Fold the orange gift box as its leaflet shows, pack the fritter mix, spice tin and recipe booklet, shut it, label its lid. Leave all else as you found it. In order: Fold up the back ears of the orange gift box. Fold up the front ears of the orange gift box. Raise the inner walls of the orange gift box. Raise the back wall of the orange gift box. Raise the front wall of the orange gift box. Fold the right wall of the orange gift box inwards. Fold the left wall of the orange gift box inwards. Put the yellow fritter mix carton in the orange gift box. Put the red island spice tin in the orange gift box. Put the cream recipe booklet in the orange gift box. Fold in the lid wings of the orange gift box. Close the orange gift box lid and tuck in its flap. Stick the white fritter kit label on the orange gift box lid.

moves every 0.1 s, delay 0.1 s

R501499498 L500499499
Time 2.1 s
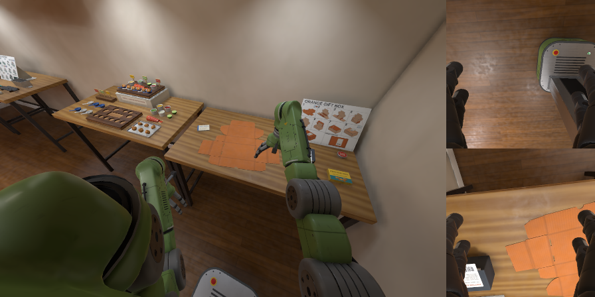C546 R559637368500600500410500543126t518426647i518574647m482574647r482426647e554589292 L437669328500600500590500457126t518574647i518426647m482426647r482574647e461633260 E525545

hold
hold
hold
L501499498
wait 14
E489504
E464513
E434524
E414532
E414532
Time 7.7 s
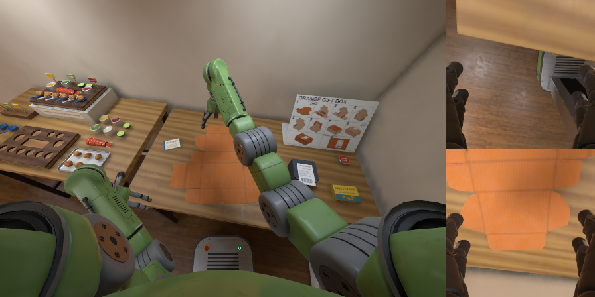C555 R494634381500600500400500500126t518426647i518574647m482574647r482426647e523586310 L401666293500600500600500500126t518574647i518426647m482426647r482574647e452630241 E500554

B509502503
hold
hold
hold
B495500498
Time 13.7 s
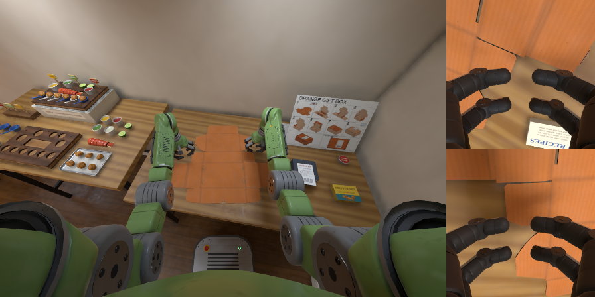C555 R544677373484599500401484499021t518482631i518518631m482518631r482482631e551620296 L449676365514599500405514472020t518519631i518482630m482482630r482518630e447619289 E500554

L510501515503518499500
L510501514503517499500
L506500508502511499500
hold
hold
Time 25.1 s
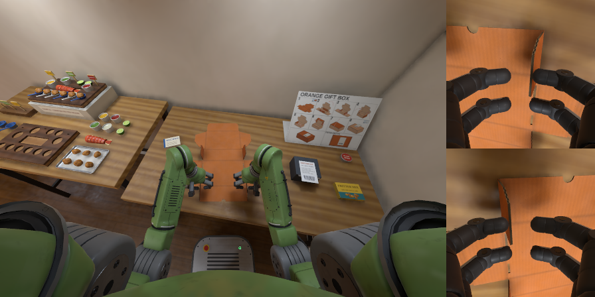C555 R529665319482598502402482499021t518481631i518518631m482518631r482482631e549632249 L472665318517598502402517499021t518519631i518482630m482482631r482518630e451626246 E500554

R540502533495500497500 L460502532495500503500
R541510530497500498500 L459510530497500501500
R543515525 L457514525
R544517521502501500500 L456517520502500501500
R544518519503500500500 L456519518503500501500
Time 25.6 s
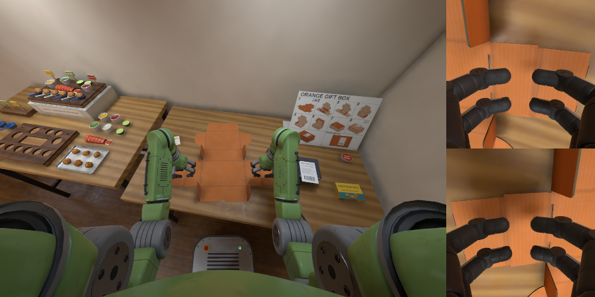C555 R554670334484599496401484500021t518481631i518518631m482518631r482482631e552630262 L447670333515599497401515498021t518519630i518482630m482482631r482518630e448624260 E500554

R544520519503500500500 L456521519503500500500
R541520519503500500500 L459520518503500500500e487502518
R526512512 L474512512
R509504504 L490503504
L499499499
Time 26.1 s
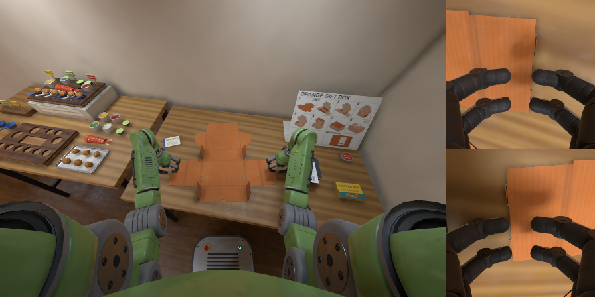C555 R570678341484599499401484499021t518481631i518518631m482518631r482482631e558632269 L431677341516599499401516499021t518519630i518482630m482482631r482518630e443624267 E500554

hold
Re498479495
hold
L501500501
R500500501 L501500501
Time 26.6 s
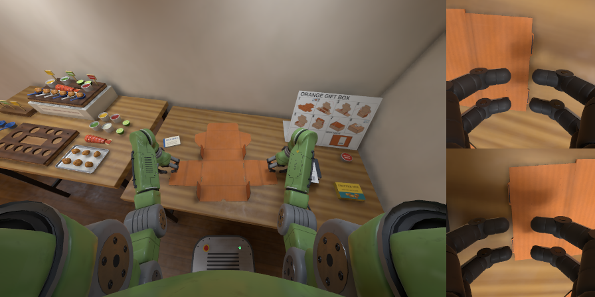C555 R570677342484599499401484499021t518481631i518518631m482518631r482482631e558632270 L431677341515599500401515499021t518519630i518482630m482482631r482518630e443624268 E500554

R500500500
Re498478495
Re498478495
Re498478495
hold
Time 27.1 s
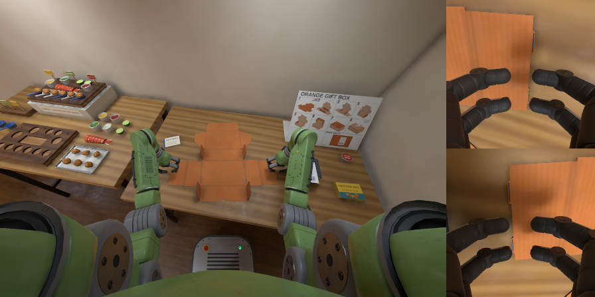C555 R570678342484599499401484499021t518481631i518518631m482518631r482482631e558632270 L431677341515599500401515499021t518519630i518482630m482482631r482518630e443624268 E500554

hold
R500511498 L500512498
R500521497501501500500 L500522497
R499521498 L500522497
R498515499 L501515499
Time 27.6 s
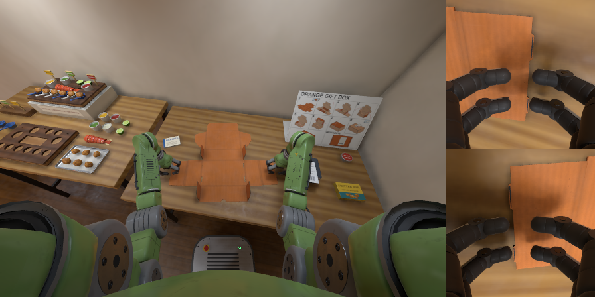C555 R570684341484599500401484500021t518481631i518518631m482518631r482482631e557635269 L431685341515599500401515499021t518519630i518482630m482482631r482518630e443627267 E500554

R495508499 L505507499
R492502498 L508501499
R493499498 L506499498
R496497499 L502497499
R497494499 L502494499t500498500
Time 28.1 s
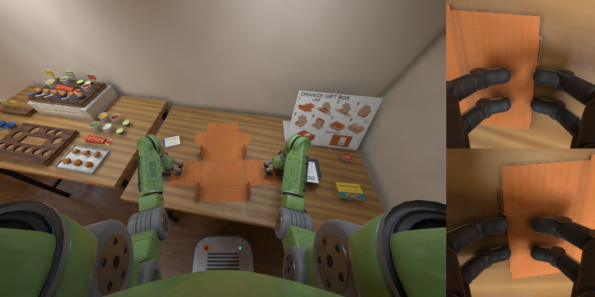C555 R567686341484599500401484500023t518480631i518518631m482518631r482480631e556636268 L433686341515599500401515499022t518520631i518482630m482482631r482520631e444628267 E500554

R497489499t500502499 L503490499
R493482499t500503499r500502499 L507482499t500497499r500498499
R488475498 L512475499t500496499r500497499
R483473498t500505498r500504498 L517473499500500498500t500494498r500495498
R479476498499500503500t500506497r500505497 L521476498500500497500
